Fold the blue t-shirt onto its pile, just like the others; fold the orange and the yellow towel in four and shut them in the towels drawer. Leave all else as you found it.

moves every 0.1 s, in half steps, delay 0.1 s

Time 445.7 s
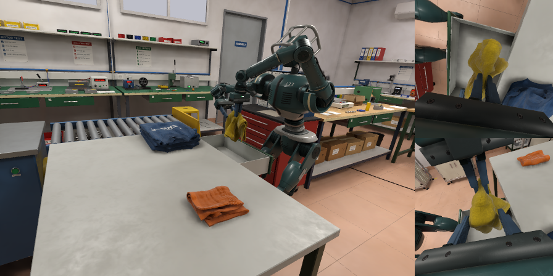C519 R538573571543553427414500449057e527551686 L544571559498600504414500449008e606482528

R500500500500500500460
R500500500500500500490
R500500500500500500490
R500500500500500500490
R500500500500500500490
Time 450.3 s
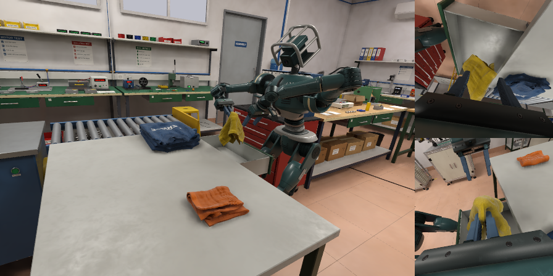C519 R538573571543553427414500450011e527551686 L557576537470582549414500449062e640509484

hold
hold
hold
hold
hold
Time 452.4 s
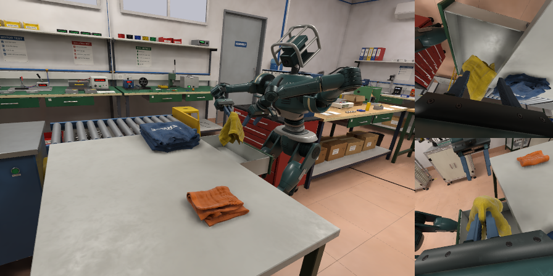C519 R538573571543553427414500450011e527551686 L557576537471582549414500449062e640509484

hold
hold
hold
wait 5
L490500495504504498500
L478502493510510499503
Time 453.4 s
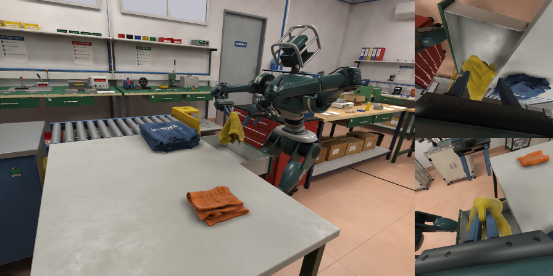C519 R538573571543553427414500450011e527551686 L557576537471582550414500449062e640509484

L466506492516516499500
L462508494520520499500
L462510496522522499500
L464512500522522499500
L468514504522522499500
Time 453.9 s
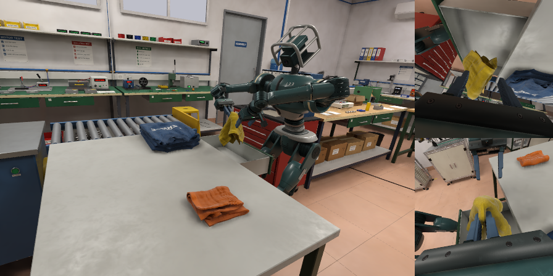C519 R538573571543553427414500450011e527551686 L548578535482572567407509465065e631519483

L471516510522522499503
L477516515524522501500
L479516517522520501500
L483518519516516499500
L487520523510512499500
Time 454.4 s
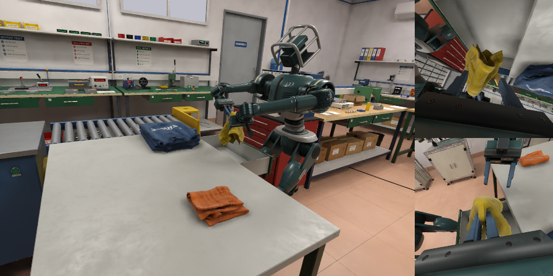C519 R538573571543553427414500450011e527551686 L541582538497557582402514487068e617531487

L492522530
L496524536
L500526542500500500500
L503528544
L504524538
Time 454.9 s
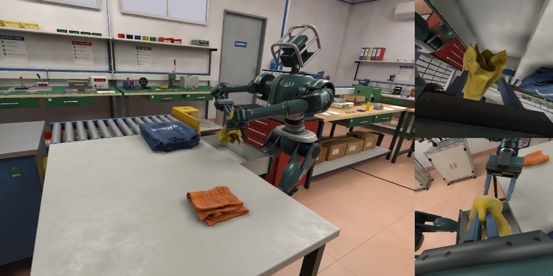C519 R538573571543553427414500450011e527551686 L540588548501554584401515492068e610537491

L504518528
L503510516
hold
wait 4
L500498498
hold
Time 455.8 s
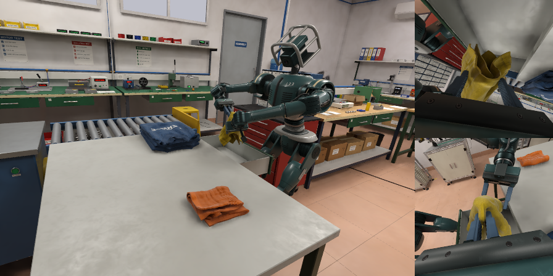C519 R538573571543553427414500450011e527551686 L541591553501554584401515492068e610538492

hold
hold
L498498502500500500494
L498498504500500500480
L496496506
L496496508500500502479
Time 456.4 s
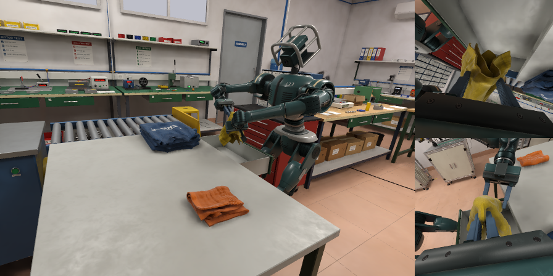C519 R538573571543553427414500450011e527551686 L540591553501554584401515492054e609538492

L496498506
hold
hold
L500500500500500500490
L500500502500500500490
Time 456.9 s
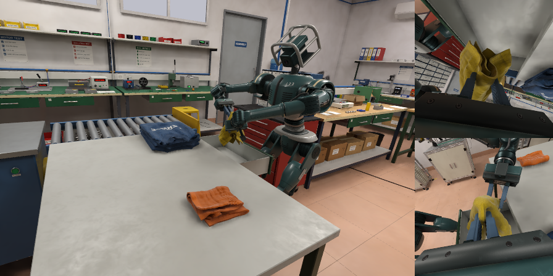C519 R538573571543553427414500450011e527551686 L540590554500554584401514491033e609538492

L500500502500500500495
hold
hold
hold
L500500500500500500493
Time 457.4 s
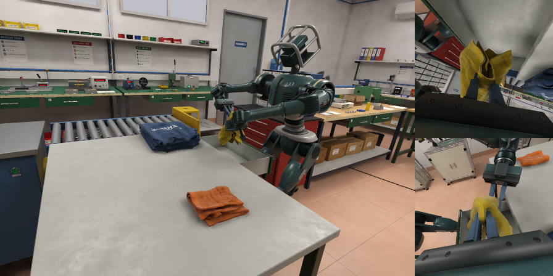C519 R538573571543553427414500450011e527551686 L539590554500554584401514491020e609538492

hold
hold
hold
hold
hold
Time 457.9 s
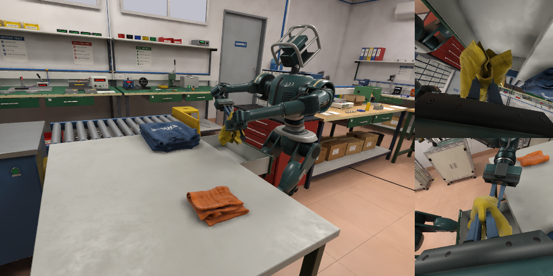C519 R538573571543553427414500450011e527551686 L539590554500554584401514491014e609538492

hold
hold
hold
hold
L500500500500500500493
L500500500500500500493
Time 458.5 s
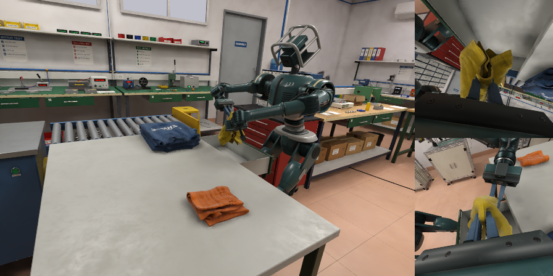C519 R538573571543553427414500450011e527551686 L539590554500554584401514491014e609538492

L500500500500500500494
L500500500500500500495
L500500500500500500495
hold
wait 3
R500502500504500502500 L504500496496496498500
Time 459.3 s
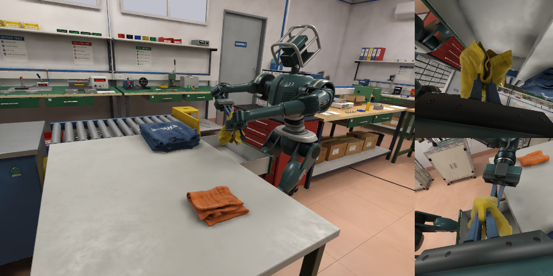C519 R538573571543553427414500450011e527551686 L539590554500554584401513492009e609538492

R498504502506500502500 L506498494490494497500
R498506502508498504500 L511498491484490499500
R496506502512498507500 L515498491478488497500
R496508502514500507500 L515496489476488497500
R498510504512500507500 L513494489476488497500
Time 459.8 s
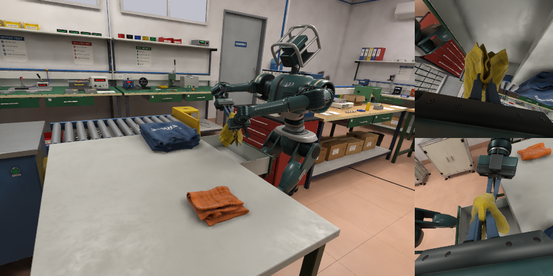C519 R537575572540560431414500450011e526549684 L542590552495565576403514482009e612532490

R498510504512498507500 L513494489476488497500e512442503
R498508502514498507500 L513494491474486497500e510440507
R496508502514498507500 L513494491474486497500e510444509
R498510502512500507500 L513494491476486497500e507446512
R498510502512500507500 L510494493476488497500
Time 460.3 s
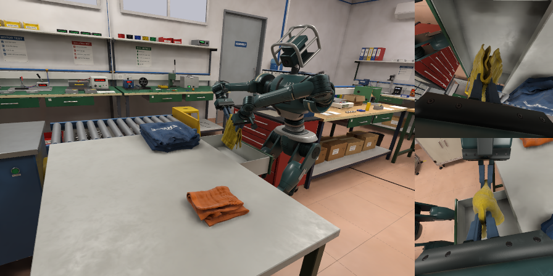C519 R537577572536570438414500449011e524547681 L546589550490581558406511469008e615518491

R498510502514498507500 L510494493476488495500
R496510500514498507500e491480479 L510492493474488495500
R498510500514500509500e493484484 L510490493474490495500
R500508502514500509500e493486480 L510490493474490495500
R500510502514500507500 L510490495476488495500
